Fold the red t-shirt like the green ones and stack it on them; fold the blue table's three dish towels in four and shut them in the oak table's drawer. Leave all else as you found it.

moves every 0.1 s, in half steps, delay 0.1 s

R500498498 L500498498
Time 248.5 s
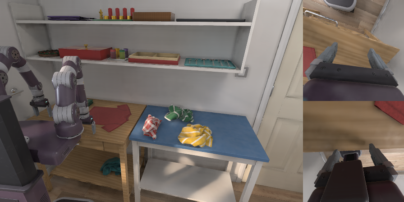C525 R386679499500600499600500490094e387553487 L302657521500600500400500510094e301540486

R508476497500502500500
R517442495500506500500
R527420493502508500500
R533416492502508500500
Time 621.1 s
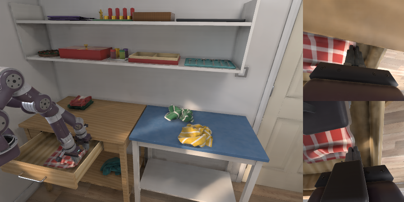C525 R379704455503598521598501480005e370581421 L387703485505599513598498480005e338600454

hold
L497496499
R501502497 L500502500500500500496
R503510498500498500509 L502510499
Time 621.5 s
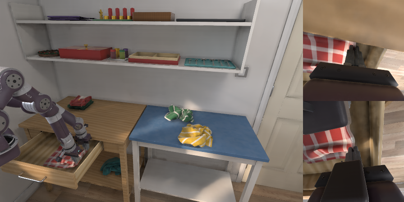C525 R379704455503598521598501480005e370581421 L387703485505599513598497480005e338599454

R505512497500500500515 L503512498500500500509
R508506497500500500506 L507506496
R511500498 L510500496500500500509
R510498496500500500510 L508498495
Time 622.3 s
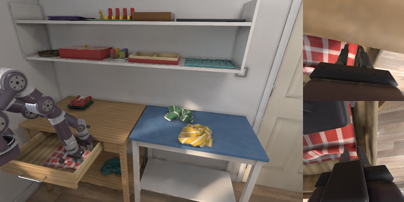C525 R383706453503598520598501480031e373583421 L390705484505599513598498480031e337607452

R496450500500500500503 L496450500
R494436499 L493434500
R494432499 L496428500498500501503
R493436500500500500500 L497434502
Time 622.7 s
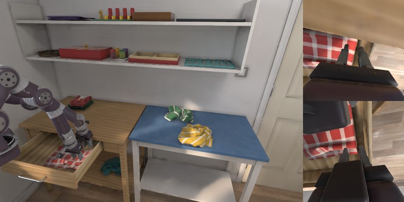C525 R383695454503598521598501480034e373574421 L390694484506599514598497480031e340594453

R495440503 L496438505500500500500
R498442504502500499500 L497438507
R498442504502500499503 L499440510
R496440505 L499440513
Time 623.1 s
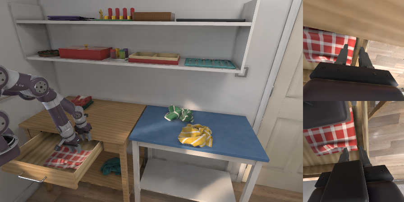C525 R382682454503598522598501480034e372561420 L390681486506599514598497479034e340580454

R497440507 L500440514501500502503
R498442508501500502500 L499442517
R499456506 L499456513502498499500
R497478502 L499478506
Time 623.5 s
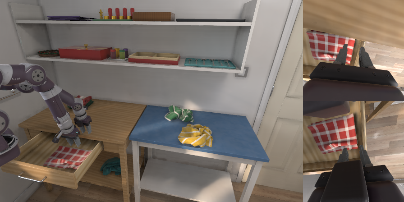C525 R383670456503597523598501480037e372549421 L390669489506599515598497480037e339570455

L500492500500500500500
hold
hold
hold
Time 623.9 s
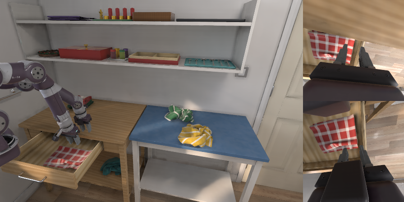C525 R382668456503597523598502480037e372546421 L390667489506599515598497480037e339568455

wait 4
R497498499
hold
R497498499 L497498499
hold
R499496498499500498503 L493496500500498500503
R503482493497502499500 L467482504499492498500
R507468489497502499500 L440466510497484495500
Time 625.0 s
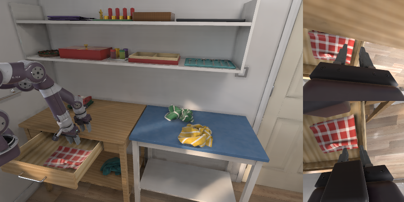C525 R382668456503597522598501480040e372546421 L390667489506599515598497480040e338568455

R510460486496502498500 L426460511494480494500
R510460486493502497503 L424462510495478496503
R514464484493502497500 L425462512495478496500
R516468485494502499500 L426466514495478496500
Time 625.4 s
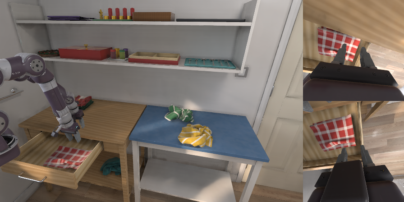C525 R384661454504598520598500479043e374537422 L378661491508599513599493492043e331554458

R518470484494502499500 L428468513495478496500
R517472482494502499504 L429470512493478497504
R519474481494502499500 L428474510493480497500
R520476483493502497500 L428478513496478498500
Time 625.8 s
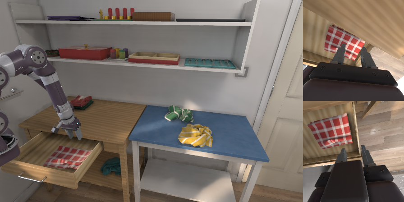C525 R389654451506599516597498478047e377530423 L361653494510599511599489510047e321543461

R522480482 L429482512497474499500
R523482481 L429482512497472499500
R524482478499500498500 L429482512497470499500
R524480478499500498503 L432484512499470498500
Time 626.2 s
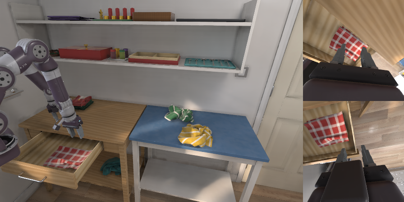C525 R394649447507599513597497477047e381525423 L346650497510599510595487528047e312536462

R527482478 L431486511500470500500
R529484479498500497500 L432486512498470501503
R530484476 L434486511497470499500
R528486477 L438488511500472500500
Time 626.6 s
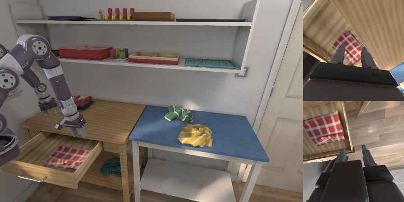C525 R399646444507599513597496477050e385521420 L333647499509599512588486546049e304531464

R518492484499502498500 L459492507500482500500
hold
hold
hold
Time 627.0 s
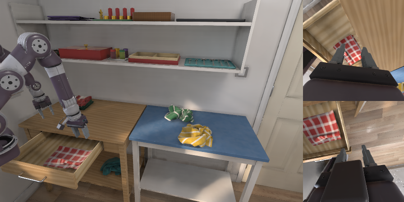C525 R404644440509599512597494476050e387519418 L323645501508599512579486560050e299529464

hold
hold
hold
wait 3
R497498499498500501500
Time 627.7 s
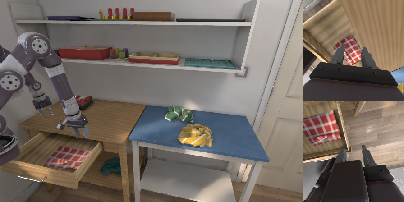C525 R404644440509599512597494476050e387519418 L323645501508599512579487560050e299529464

R498498497 L496498498
R510494489 L476494503500490500500
R526490481e514494481 L450492508500478500500e474492504
R534488476499500498500 L438492511499472498500
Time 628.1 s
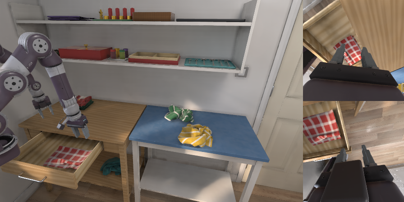C525 R404643440509599511597494477050e388518418 L322645501508599512578487561050e298528465

R535490473e512500471 L435494510499470498500e464494504
R539490475 L436492512500470500500
R538494474497500499500e506508468 L437498509500470500500e468498501
R530492484496500498500e494506468 L458496508500480500500
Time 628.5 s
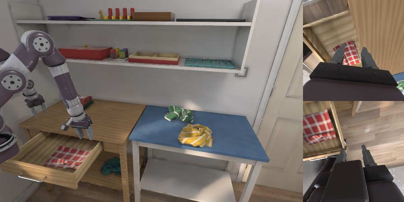C525 R412642434509599511597494477050e394517414 L308643504506599513562486577050e291526466

Re484512479 L481500500
Re493502488 Le501498502
hold
hold
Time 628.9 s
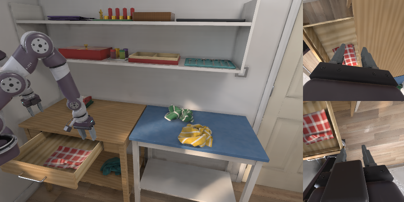C525 R416641432509599511597493477050e394518410 L302643505505599513555486583050e288527465

hold
R498500497
hold
hold
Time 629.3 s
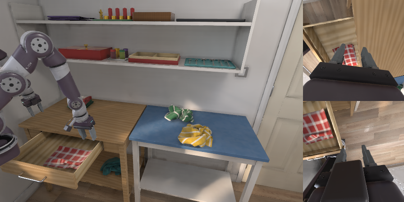C525 R416641432509599511597493477050e394517411 L303643505505599513555486582050e288526466

L498500497
hold
hold
L499498498
B501498500
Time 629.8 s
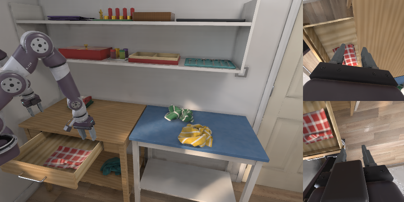C525 R416641432509599510597493477050e394517411 L302643505505599513555486582050e288526466

B502494501
B504489502
B506484503
B507478504
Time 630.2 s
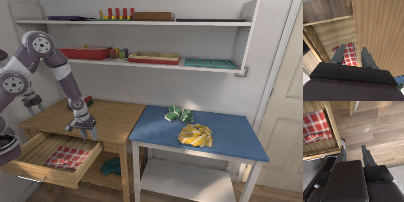C525 R419641432510599510597493477050e397518410 L305643505505599513555486583050e290526465

B509473505
B511469505
B513465506
B514460507
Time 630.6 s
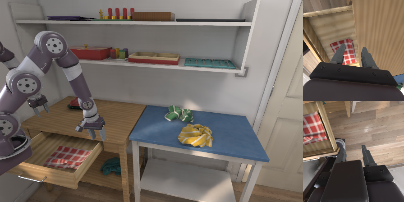C525 R431641432509599511597493479050e408518410 L316643503505599513553486583050e301526463

R502498499 B516456508
B517452508
B518448509
B520444510
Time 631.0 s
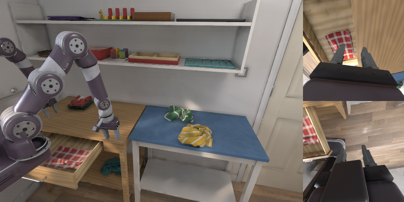C525 R448641432509599511598493481050e427518409 L331643500505599513552486585050e319526460

B521441511
B522439511
B523437511
B523435511
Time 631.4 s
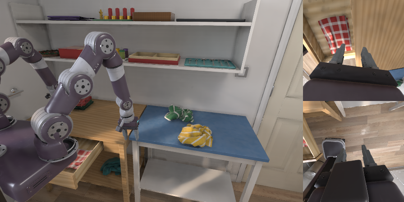C525 R476641432509599511599493484050e452518409 L357643497504599513549486586050e343526457

B524433512
B525431512
B525431512
B525429512
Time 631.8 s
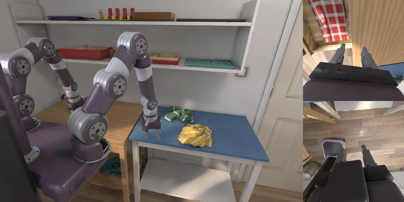C525 R505641434508599511599493488050e482517410 L384643494504599514545486588050e370526454

B526429513
B526429513
B525430512
B525431512
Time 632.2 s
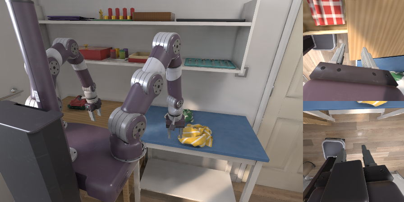C525 R536641437508599512599493491050e513517412 L412643492503599514542486590050e400526452

B525432512
B524434512
B523436511
B522438511
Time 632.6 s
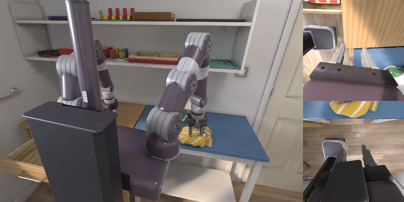C525 R561641440507599512600493495050e543517415 L436643492502599514539486591050e428526451

B521440511
B520444510
B519447509
B518451508
